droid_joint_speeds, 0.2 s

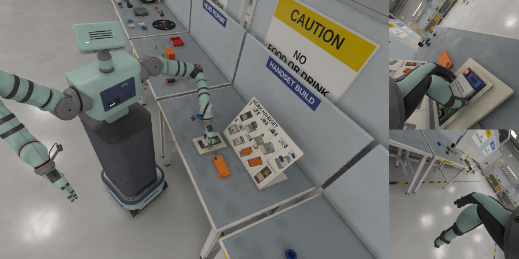R joints 20 147 -51 142 32 -5 98, 308 -412 209, 0 0 -100, 100 0 0, 81, tips 13 -10 103, 18 89 104, 3 90 105. L joints 27 69 -39 110 68 -53 35, 465 293 31, 0 -1 -100, -91 42 0, 47, tips 13 -9 104, 18 -68 106, 4 -68 105. Torso joints 270. Base. Camera 884 -397 1041, -40 52 -75, 73 67 8

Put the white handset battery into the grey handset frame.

[0.00, 0.00, 0.00, 0.00, 0.00, 0.00, 0.00, 0.00, 0.000, 0.000, 0.000, 0.000, 0.000, 0.000, 0.000, 0.000, 0.000, 0.00, 0.00, 0.00, 0.00, 0.00, 0.00, 0.00, 0.45, 0.000, 0.034, 0.002, 0.000, -0.019, 0.001, 0.000, -0.017, 0.002, 0.000, 0.000, 0.000, 0.00]
